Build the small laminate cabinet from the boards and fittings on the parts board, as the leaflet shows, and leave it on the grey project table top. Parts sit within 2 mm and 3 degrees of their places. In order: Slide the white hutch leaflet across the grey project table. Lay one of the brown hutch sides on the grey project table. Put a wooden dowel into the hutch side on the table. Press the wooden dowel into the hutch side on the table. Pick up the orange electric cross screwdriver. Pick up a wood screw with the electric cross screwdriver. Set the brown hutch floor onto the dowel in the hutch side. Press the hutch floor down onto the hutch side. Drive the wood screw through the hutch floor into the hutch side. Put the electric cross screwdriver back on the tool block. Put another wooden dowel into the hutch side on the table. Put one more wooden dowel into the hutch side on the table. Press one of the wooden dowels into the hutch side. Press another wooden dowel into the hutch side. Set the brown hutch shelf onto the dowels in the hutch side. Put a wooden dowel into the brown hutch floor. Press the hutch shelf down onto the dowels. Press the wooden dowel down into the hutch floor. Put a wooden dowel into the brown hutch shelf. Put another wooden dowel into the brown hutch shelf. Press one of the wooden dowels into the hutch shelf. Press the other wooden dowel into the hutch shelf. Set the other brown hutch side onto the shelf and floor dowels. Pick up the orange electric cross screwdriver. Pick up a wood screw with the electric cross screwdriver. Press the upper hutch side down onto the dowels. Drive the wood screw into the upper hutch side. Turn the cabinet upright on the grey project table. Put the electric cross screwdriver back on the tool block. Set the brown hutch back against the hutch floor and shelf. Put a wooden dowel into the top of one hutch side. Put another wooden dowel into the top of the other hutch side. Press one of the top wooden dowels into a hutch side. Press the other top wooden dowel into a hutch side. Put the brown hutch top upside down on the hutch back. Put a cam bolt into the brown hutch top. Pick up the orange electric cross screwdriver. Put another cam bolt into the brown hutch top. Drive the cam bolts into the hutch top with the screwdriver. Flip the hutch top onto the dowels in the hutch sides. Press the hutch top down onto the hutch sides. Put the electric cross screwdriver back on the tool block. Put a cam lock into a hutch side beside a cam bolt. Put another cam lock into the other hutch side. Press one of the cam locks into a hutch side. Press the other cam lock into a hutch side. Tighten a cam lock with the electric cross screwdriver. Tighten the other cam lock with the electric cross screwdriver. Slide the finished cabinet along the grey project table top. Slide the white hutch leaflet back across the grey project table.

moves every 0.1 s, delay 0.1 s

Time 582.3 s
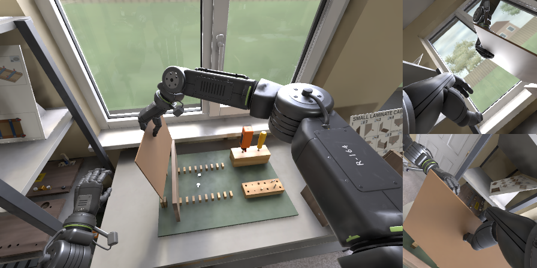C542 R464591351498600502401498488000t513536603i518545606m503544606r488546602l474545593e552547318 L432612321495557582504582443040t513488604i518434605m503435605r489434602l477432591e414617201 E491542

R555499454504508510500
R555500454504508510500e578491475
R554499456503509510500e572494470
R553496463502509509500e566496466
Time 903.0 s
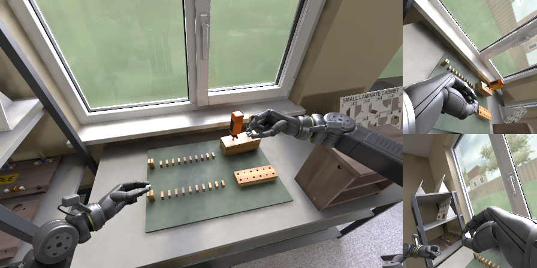C542 R536574334414535464452461579007t512530604i520548605m506551605r492536547l481535543e623570269 L463607313596502528525456414007t512471604i519453606m505450605r491464547l482465543e413621210 E488542

B498493500
B496487500
B494480500
Rt502508497 B492474500
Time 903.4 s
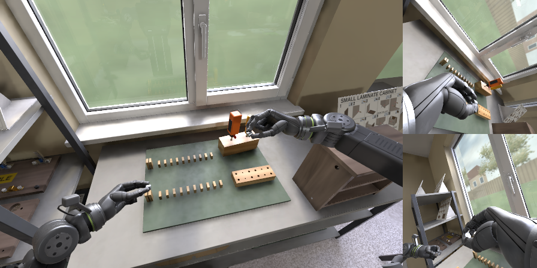C542 R536574334414536464452462579007t512530604i520548605m506551605r492536547l481535543e623570269 L463607313596502527525456414007t512471604i519453606m505450605r491464547l482465543e413621210 E488542

B491468500
B489462501
Rt502505498i499498499 B487457501
Rm499497499r500500501l501499500 L501499499 B486452501
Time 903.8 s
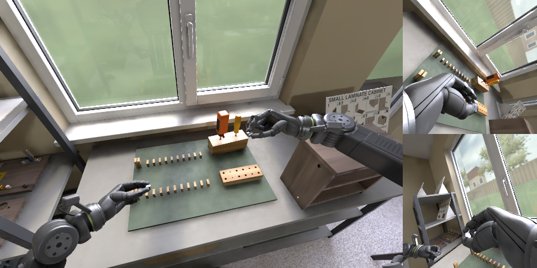C542 R536574334414536464452462579007t513530604i520548605m506551605r492536547l481535543e621569269 L463607313596502527525456414007t512471604i519453606m505450605r491464547l482465543e411621210 E488542

Rr500499501l501499501 B485447500
Rr500499501 B483442500
Rt500505499 B482439500
B481436501
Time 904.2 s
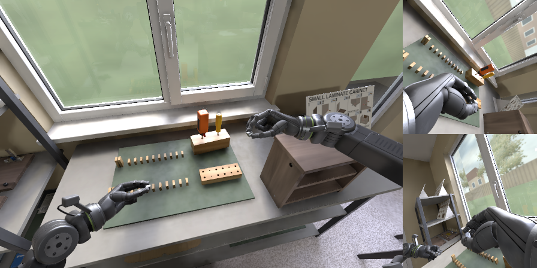C542 R536574334414536464452462579007t514530604i520549605m505551605r492535548l482534544e620569269 L463607313596502527525456414007t512471604i519453606m505450605r491464547l482465543e410621210 E488542

B480433501
B479430501
B479429501
B479428501
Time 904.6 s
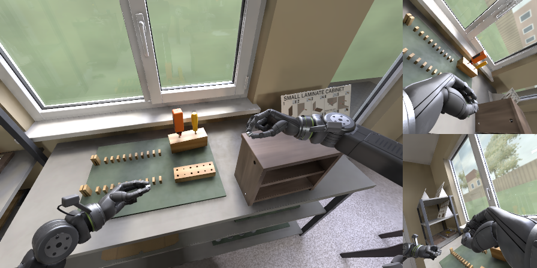C542 R536574334414536464452462579007t513530604i520549605m505551605r492535548l482534544e619570269 L463607313596502527525456414007t512471604i519453606m505450605r491464547l482465543e409621211 E488542

Lt499492497i500504498r500500499 B479428501
B479427500
B479428500
B479430501
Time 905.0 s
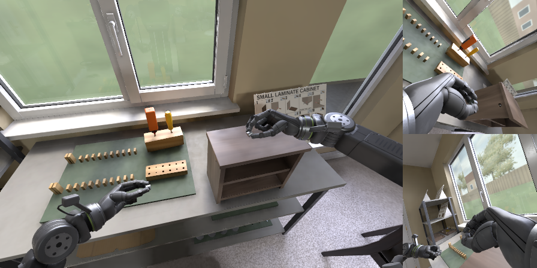C542 R536574334414536464452462579007t513530604i520549605m505551605r492535548l482534544e619570269 L463607313596502528525456414006t511471604i520454605m505450605r491464547l482465543e409621211 E488542

B480432501
B481434501
Lt501494498i499501500m500504498 B482437501
Lt501494499r500500501l500501501 B482441501
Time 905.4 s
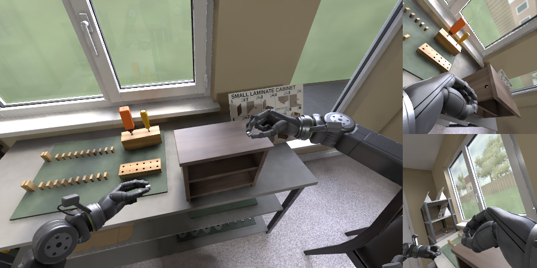C542 R536574334414535464452461579007t513530604i520549605m505551605r492535548l482534544e619570269 L462607313596502528526456414006t511471604i520454605m505450605r491464547l482465543e409621211 E488542

B483445500
Lr500501502 B485449500
B487454500
B488459501
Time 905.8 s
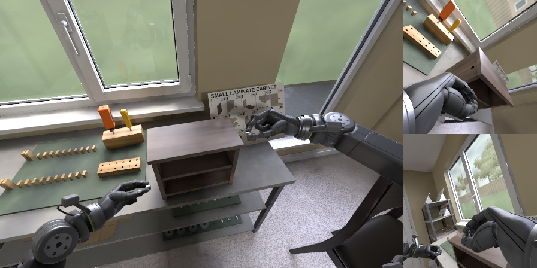C542 R535574334414535464452461579007t513530604i520549605m505551605r492535548l482534544e620570269 L462607313596502528526456414007t512471604i519453605m505450605r491465548l482466544e410621211 E488542

B490465501
Rt499505498r500500501 B491471500
B493477500
B495483500
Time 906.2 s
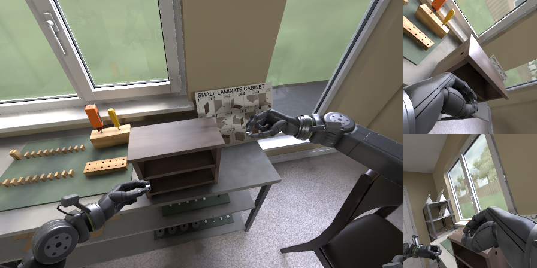C542 R535574334414535464452461579007t513530604i520549605m505551605r492535549l482534544e621570269 L462607313596502528526456414007t512471604i519453605m505450605r491465549l482466544e411621210 E488542

B497490500
hold
hold
hold
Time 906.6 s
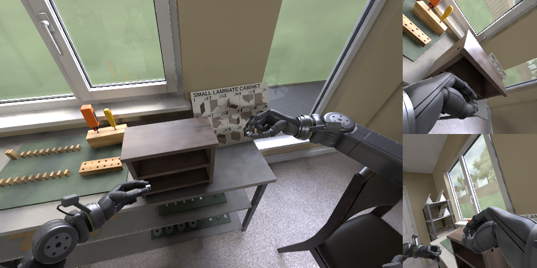C542 R535574334414535464452461579007t512530604i520549605m505551605r492535549l482534544e622570269 L462607313596502528526456414007t512471604i519453605m505450605r491465549l482466544e412621210 E488542

E509500
E528500
E547500
E550500
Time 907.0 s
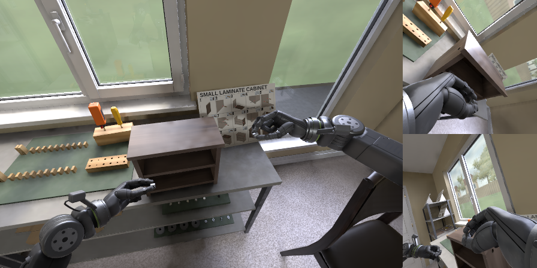C542 R542574332412535469456461581007t512530604i520549605m505551605r492535549l482534544e625570262 L467607315598502522521456412007t512471604i519453605m505450605r491465549l482466544e412621215 E491542

E536500
hold
hold
hold
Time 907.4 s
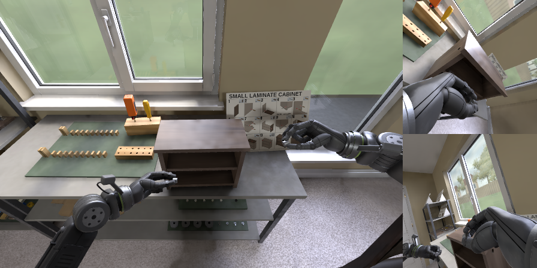C542 R557574325408535483469462587007t512530604i520549605m505551605r492535549l482534544e629570243 L481607319600502507507456410007t512471604i519453605m505450605r491465549l482466544e411621229 E500542

hold
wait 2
Lt502494498m500504499l501500501
hold
hold
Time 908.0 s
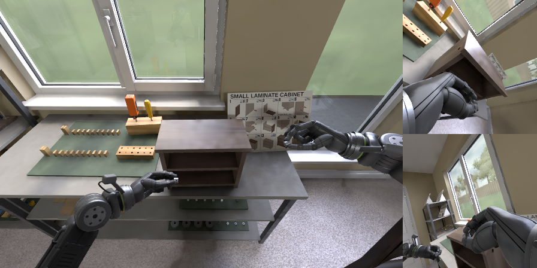C542 R557574324408535483469461587007t512530604i520549605m505551605r492535549l482534544e629570242 L481607319600502507507456410007t512471604i519453605m505450605r491465549l482466544e411621229 E500542

hold
hold
R496504517497505505500e492526510 L485482496497503503500
R491509534493509510500e482549521 L471464494494505506500
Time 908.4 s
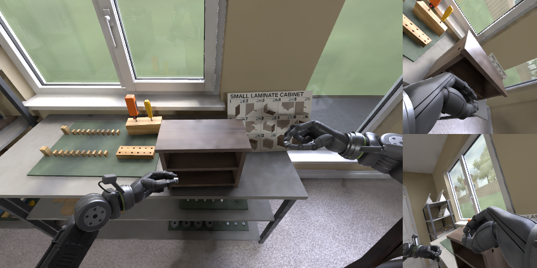C542 R557574324408535483470462587007t512530604i520549605m505551605r492535549l482534544e629570242 L481607319600502507507456410007t513471604i519453605m505450605r491465549l482466545e411621229 E500542

R488516546491512514500e472564528 L460450492492507509500
R486524548491512514500t501506498e466563528 L457446492491508509500t499494498i500503499m500505498
R487535543492511513500t501507498i499496499m500496498r500500499e465556523 L457447491491508509500t499493498l500500499
R489546538492510511500t501508498e465549518 L459451490492508508500t499492498i499504499r500499499e457453519
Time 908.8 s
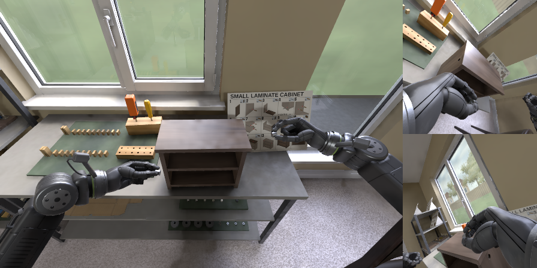C542 R554579339402520492485467593007t513530604i520549605m505551605r492535549l482534544e622587249 L469592317599511499505449414006t513471604i520453605m505450605r491465549l482466545e399612235 E500542

R491555533493510510500r500501498l500501499e464543514 L464463490494506506500i499503499m500506498r500499498l500499499e464456508
R491560531493509509500e462540513 L470478491t500492497l500499499e476469497
R491562529494509509500e460537513 L478499493500502500500e494493485
R491560527494508508500 L485518494503499497500
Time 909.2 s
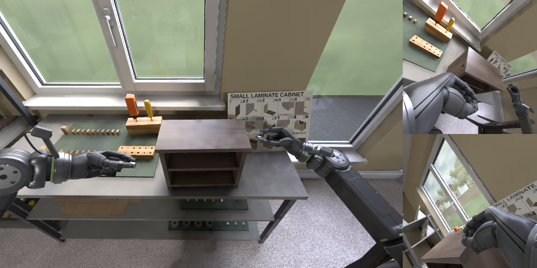C542 R551597351400508501499474596007t513530604i519549605m505551605r492536547l482535543e610602255 L457581314598518492504443418006t512471604i519454605m505450606r491464548l482465543e386598239 E500542

R494544519496506506500 L493538495506496493500
L499552496508494491500t500495499i500501500m500504498
R499508503 L502557501509493490500t500494498m500505497
Rt501506498 L503554509509493491500t501493498i500502499
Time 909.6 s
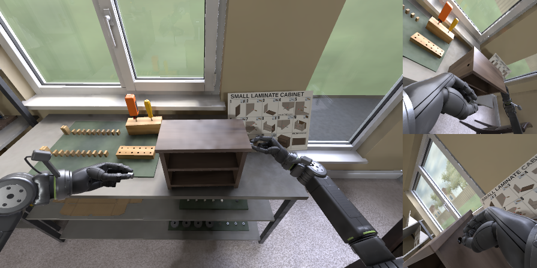C542 R549610357400502506506478597007t513531604i519549605m505551605r492536547l482535543e599611259 L455593313599510497503449414007t512471604i520454605m505450606r491464547l482465543e392606228 E500542

Rt500505498i500497499m501497499 L503545521507494493500t501491498
Rr500499501l500499501 L503536533506496495500m500506498
L502523545504497497500i499502499
L501513555t500492497
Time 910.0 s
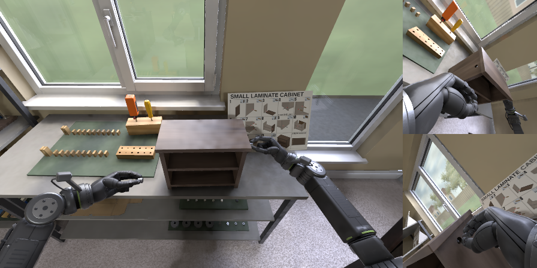C542 R549610358400502507506478597007t513530604i520549605m506551605r492536548l482535544e599611259 L455608321600502503504456410006t513470604i520454605m505449605r491464547l482465543e404616224 E500542

L501505562
L500501565
L500499561
L500498554
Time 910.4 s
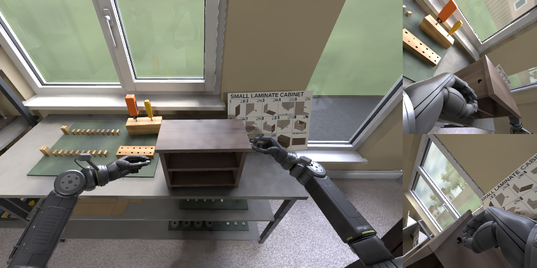C542 R549610358400502507506478597007t513530604i520549605m506551605r492535548l482534544e599611259 L456611341600500504503457410006t512470604i520454605m506450606r491464547l482465543e407618242 E500542

R500499498t501506498 L499497541
L499497529
Ri499497499 L499498517
L499498509
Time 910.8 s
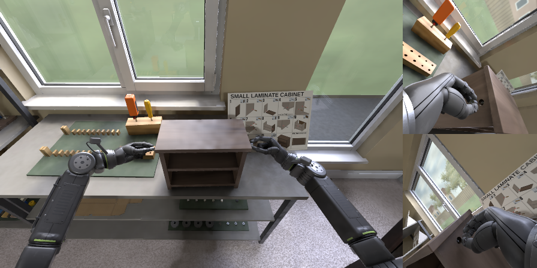C542 R549610357400502507506478597007t513530604i520549605m506551605r492535548l482534544e599611258 L456611355600501504504457410006t512470604i520454605m506450606r491464547l482465543e410616256 E500542

Lt500495499i500501500m500505498
Lr500500501l500501501
hold
hold
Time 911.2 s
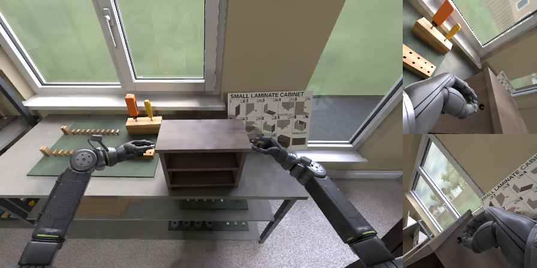C542 R549610357400502507506478597007t513530604i520549605m506551605r492535548l482534544e599611258 L456610356600501504504457410007t512471604i520453605m506450606r491464548l481465543e411616259 E500542

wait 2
R501499499
L501498499
hold
R501499499
hold
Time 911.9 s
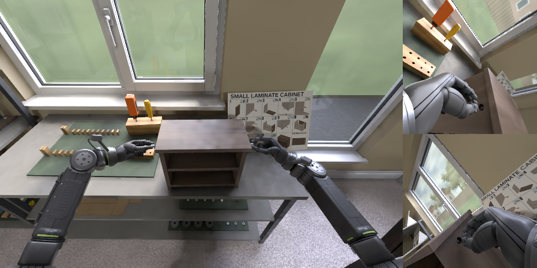C542 R549610357400502507506478597007t513530604i520549605m506551605r492535548l482534544e599611258 L456610356600501505505457410007t512471604i520453605m506450606r491464548l481466544e411616259 E500542

hold
Rt502507499
hold
hold
Rt501505498i499497499m499497499
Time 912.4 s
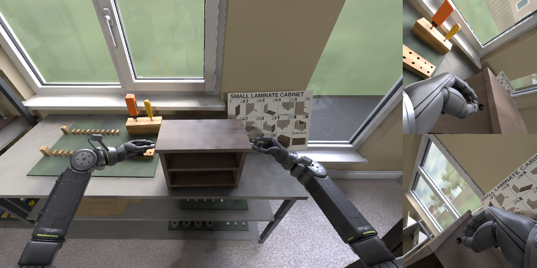C542 R549610357400502507506478597007t514530604i520549605m506551605r492535548l482534544e599611258 L456610356600501505505457410007t512471604i520453605m506450606r491464548l481466544e411616259 E500542

hold
hold
R496499499 L503500498
R493500499 L507500498
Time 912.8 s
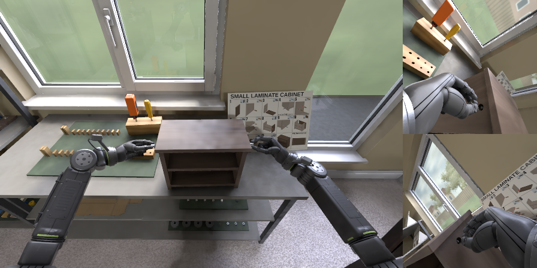C542 R549610357400502507506478597007t514530604i520549605m505551605r492535548l482534544e599611258 L456610356600501505505457410007t512471604i520453605m506450606r491464548l481466544e411616259 E500542

R491500499 L510500499
R491500498 L510499499
R491499498 L510499499
R491499498 L510499499
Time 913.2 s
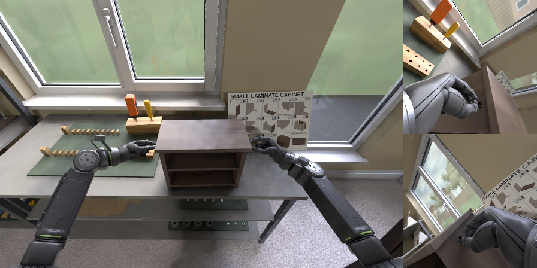C542 R547610357400502507506478597007t514530604i520549605m505551605r492535548l482534544e598612259 L459610356600501504505457410007t512471604i520453605m506450606r491464548l481466544e412616259 E500542

R493499499 L508499499
R495500499 L505499499t501494498m499506497r500501501l501500501
R497499499t499505498r499500501 L503499499
R497499499 L503499499
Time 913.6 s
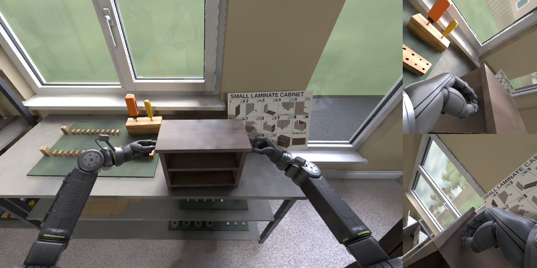C542 R545610357400502507506478597007t514530604i520549605m505551605r492535548l482534544e597612259 L461610356600501505505457410007t512471604i520453605m506450605r492464549l482466544e413617259 E500542

R497499499 L503499499
L503499499
R497499499
Rt500506499 L502500499
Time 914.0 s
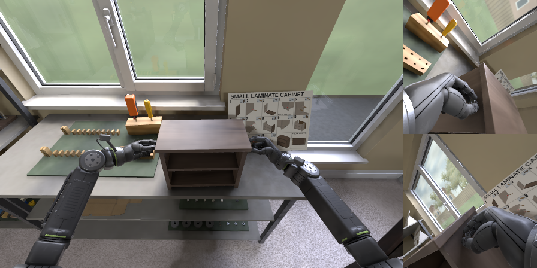C542 R544610357400502507506478597007t513530604i520549605m505551605r491535549l482534544e597612259 L462610356600501505505457410006t513471604i520453605m505450605r492465549l482466545e413617259 E500542

Rt500507498r500500499
Rt501508498i499496499m500496499r500501499 Lt500494498
R497500499m500496498r500501498l500501499 Lt500493497i499502499r500499499l500500499
Lt500492497i499503499m500506497
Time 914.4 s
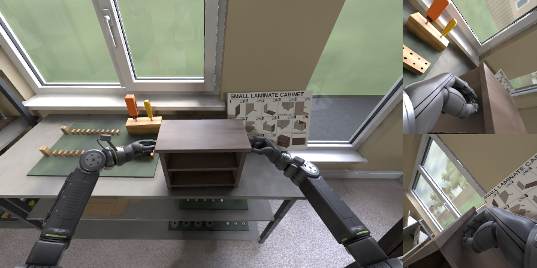C542 R544610357400502507506478597007t513530604i519549605m505551605r491535549l482534544e597612259 L463610356600501505505457410006t513471604i520453605m505450605r492465549l482466545e413617259 E500542

Lr500499498l500499499
Lt499492498l500499499
R497499499
R496498499
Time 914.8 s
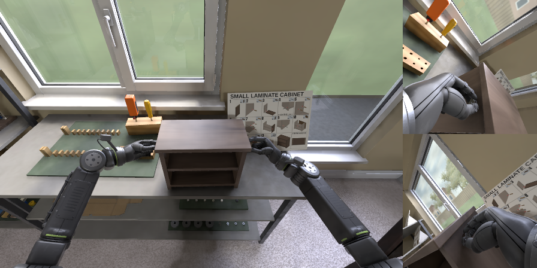C542 R544610357400502507506478597007t513530604i519549605m505551605r491536547l481535543e597612259 L463610356600501505505457410006t513470604i520453605m505450605r492464548l482465543e413617259 E500542

hold
R496499498
hold
R496500499
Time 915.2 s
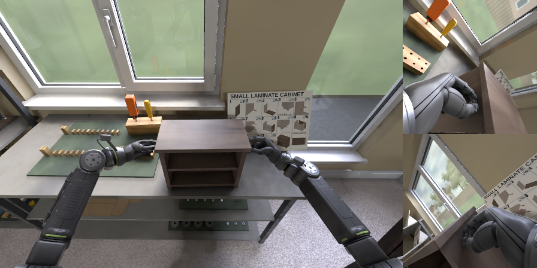C542 R543610357400502507506478597007t513531604i519549605m505551605r491536547l481535543e597612259 L462610356600501505505457410006t513470604i520453605m505450605r492464547l482465543e413617259 E500542

hold
R496500500
R496500500
hold
